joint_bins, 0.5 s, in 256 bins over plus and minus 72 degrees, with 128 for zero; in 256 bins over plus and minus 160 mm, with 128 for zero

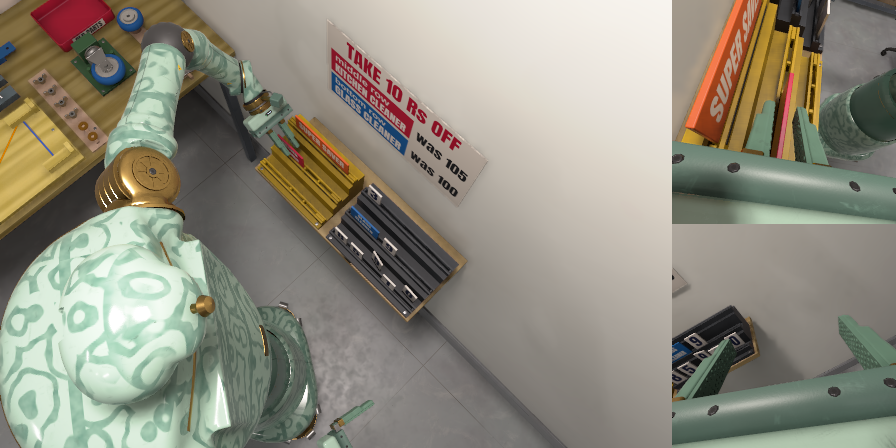R joints -30 48 -26 125 111 27 94, 326 -219 220, 90 32 -29, 28 -94 -18, 110. L joints 50 76 -119 67 -1 61 -166, 280 480 118, 39 -66 -64, -86 -51 0, 21. Torso joints 544. Base. Camera 250 -129 1373, 7 29 -95, 97 -23 0

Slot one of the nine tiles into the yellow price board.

128 128 128 128 128 128 128 255 139 137 129 145 118 115 143 48 128 128 128 128
